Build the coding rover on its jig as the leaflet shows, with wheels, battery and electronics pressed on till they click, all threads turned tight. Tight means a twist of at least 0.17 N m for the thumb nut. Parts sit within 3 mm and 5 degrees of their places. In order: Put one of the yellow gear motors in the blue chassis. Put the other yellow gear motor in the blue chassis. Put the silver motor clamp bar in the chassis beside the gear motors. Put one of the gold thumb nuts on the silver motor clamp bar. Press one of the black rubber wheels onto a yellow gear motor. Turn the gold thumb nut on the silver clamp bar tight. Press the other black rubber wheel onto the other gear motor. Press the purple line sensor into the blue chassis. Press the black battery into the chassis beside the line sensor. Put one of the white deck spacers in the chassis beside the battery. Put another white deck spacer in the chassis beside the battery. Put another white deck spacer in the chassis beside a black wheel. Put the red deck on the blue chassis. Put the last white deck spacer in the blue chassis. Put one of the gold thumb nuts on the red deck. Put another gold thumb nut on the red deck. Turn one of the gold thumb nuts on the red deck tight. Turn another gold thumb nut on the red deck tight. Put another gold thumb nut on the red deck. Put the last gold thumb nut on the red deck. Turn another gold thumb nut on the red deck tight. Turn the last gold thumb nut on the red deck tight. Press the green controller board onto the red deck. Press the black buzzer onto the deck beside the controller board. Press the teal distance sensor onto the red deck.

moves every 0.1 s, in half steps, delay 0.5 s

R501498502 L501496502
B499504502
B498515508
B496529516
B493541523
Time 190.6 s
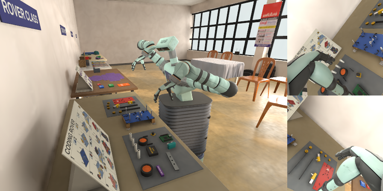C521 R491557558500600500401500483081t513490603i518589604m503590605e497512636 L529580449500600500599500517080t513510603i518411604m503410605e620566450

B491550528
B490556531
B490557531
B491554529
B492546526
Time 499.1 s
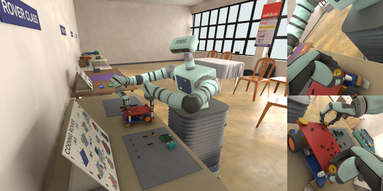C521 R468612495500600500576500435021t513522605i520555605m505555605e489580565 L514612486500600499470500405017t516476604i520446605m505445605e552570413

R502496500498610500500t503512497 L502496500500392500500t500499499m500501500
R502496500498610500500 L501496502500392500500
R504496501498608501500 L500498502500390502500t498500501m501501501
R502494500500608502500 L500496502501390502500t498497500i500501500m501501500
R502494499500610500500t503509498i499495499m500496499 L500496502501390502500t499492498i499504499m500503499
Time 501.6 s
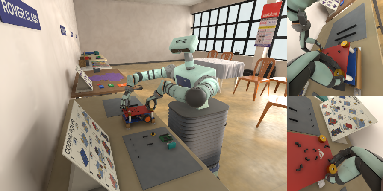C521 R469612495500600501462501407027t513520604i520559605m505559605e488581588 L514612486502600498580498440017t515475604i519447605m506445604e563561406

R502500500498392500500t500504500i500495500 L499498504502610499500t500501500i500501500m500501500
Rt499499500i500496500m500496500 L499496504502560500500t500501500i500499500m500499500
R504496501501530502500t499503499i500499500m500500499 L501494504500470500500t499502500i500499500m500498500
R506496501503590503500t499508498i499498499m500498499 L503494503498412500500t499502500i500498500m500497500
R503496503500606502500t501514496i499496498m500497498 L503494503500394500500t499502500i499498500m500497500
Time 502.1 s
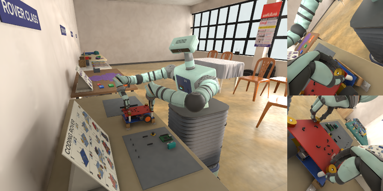C521 R468612495500600500561500421022t513523604i520557605m505558605e489582573 L513612486500600499489499401017t515475604i520446605m505445605e556568410

R503496503498608500500m500495498 L504496501500392500500t500502500m500499500
R503496503498610500500i499494498m500494498 L502496500500392500500i500499500
R502496500500610500500e498488534 L502498500500392500500
R502496500500608500500t503511497 L503498503500392500500t499501500i500499500m500499500
R502496500500608502500 L500496502500390502500t498498500i500501500m501500500
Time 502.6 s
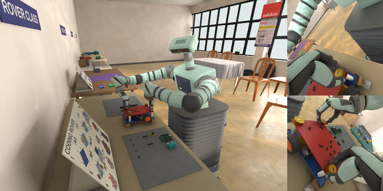C521 R468613495499600501537501407019t512524604i520554605m505555604e488583580 L513612486501600499517499401023t515479604i520443605m505442605e560565407

R501496502500608502500 L498494501500390502500t498493499i500504500m500502500
R501496502500610502500t501506499i500497499m500497499 L500496502500390502500t498495500i500505500m500504500
R502496500500610502500t499500500i500499500m500501500 L501498502498390501500t499501500m500504500
R502494500501560502500t499499500i500501500 L500498502498440501500t501498500i500501500m501500500
R503492503501470502500t500498500i500502500m500501500 L500498502498530501500t502492498i499503499m500501499
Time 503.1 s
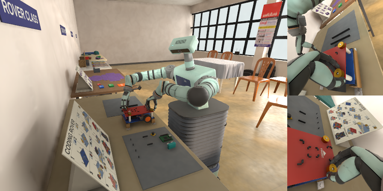C521 R468613495500600501439501421018t513525604i520554605m505556604e488578587 L514612486502600500593498464025t514480604i520442605m505442605e559557408

R503494503502412500500m500501500 L502498500498588500500t502487496i499505498m500503498
R502494500500394500500m500501500 L502498499498606501500t501487496m499505498
R500496502500390500500t500499500i499500500 L500498498500612502500t500487496i499506498m500506498
R499496504500390502500 L500498498500612500500t498489497m500506498
R500496502498390500500 L498496500502610500500
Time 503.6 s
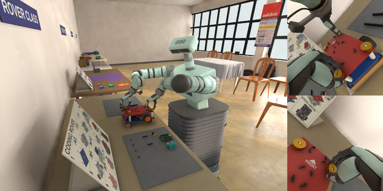C521 R469612495500600500406500465021t512523604i520556605m505557605e487573578 L513612487501600501598499519020t512478604i520446605m506444605e548551419

R500498502498390500500t500499500 L496496499502610500500t497490497
R500498500498390500500t501501500 L496496499502610500500t497489497i500504499
R500498500500392500500t501506499i500498500m500498500 L496496501502608500500
R500498500500392500500t501510498i500496499m500496499 L496496501502610500500t498494499i500502500m500503500
R502500500500390500500t501512497i500495499m500495499 L498496501502612499500t499500500i499500500m500501500
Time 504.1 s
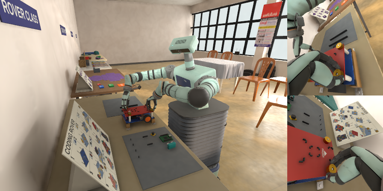C521 R469612495500600501482501402023t512522604i519557605m505559605e488581588 L514612486502600499566498425016t515475604i519448604m505445604e564560405

R502500499500440500500 L497494503502562499500t500501500i499499500m500499500
R504498499500530502500t499512497i500496499m500496499 L499494504502472500500t499502500m500498500
R504498501501590502500 L501494502500412502500t499502499i500499499m500497499
R504498501502608500500 L502494500500394502500
R502498500500608500500i499495499m499495498 L500496500500392500500m500499500
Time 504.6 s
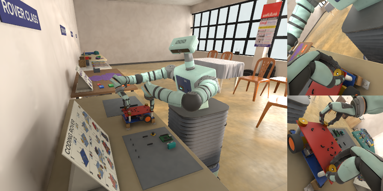C521 R468612496500600500576500436018t515525604i519554604m505556604e489579568 L514612486500600499468499405017t515476604i520447605m505445605e553567413

R502498500500606502500t501511497m499494498e503498556 L500496500502394500500
R502498500500604502500 L502496500500396500500m500501500
R500498500498606500500 L501498502500394500500
R500500502498608500500 L500496502501392502500t498501501i500498501m500499501
R500498502500608500500 L498494501501390502500t499497500i500500501m500501500
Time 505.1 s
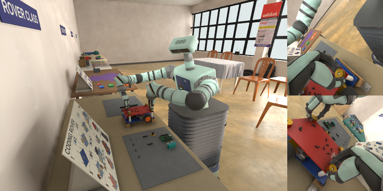C521 R468612495500600501517501402017t513526604i520554605m506556605e488581584 L513612486501600499536498407023t514479604i520445604m505442604e562562406

R500498502500610500500t501506498i499497499m500497499 L498498501500390500500t499492499i499502500m500503500
R501498502498610500500t500501500i500499500m500499500 L498500501498390500500t500488497i499506498m500506498
R501496502498568501500t500499500i500501500m500501500 L500498502498432501500t500489497
R501494502500480502500t499498500i500501500m500502500 L499496504498520501500t502489498i500505499m500504499
R501494502500416500500t500498500i500502500m500502500 L500498502498584500500
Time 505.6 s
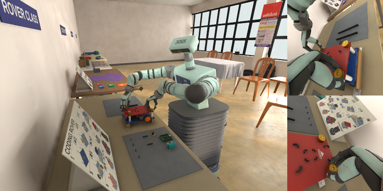C521 R469612495500600501425501434017t514526604i520554605m505556605e487575585 L514612486501600501598499482024t513479604i520443605m505442605e556554411

R501496502500392500500m500502500 L500498500498606501500
R501496502500388500500 L500498502498610501500t503489497
R501496502498390500500 L500500502500610500500t503488497i499506499m500505499
R499494504496390499500t499498500i500501500m500499500 L500498502502610500500
R498494501496390499500t499497500 L500498502502610500500
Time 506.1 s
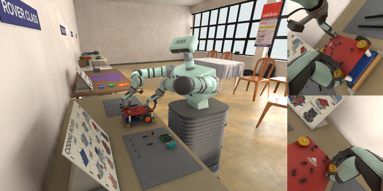C521 R469612495500600501414501450022t514524604i520557605m505558605e487573582 L514612486501600501600499501018t512476604i520445605m505445604e552553415

R498494500496392499500t499498500i499500500m500498500 L497498503502610500500
R502496500498392500500i500499500 L499498504502610499500
R502498500498390500500t499504500i500496500m500496500 L501498502502610499500t500493498i500504499m500502499
R502498500498392500500i500496500m500496500 L501498502502610499500t499499500i500501500m500499500
R504498501500412500500m500496500 L501498504502590500500t499501500i500499500m500499500
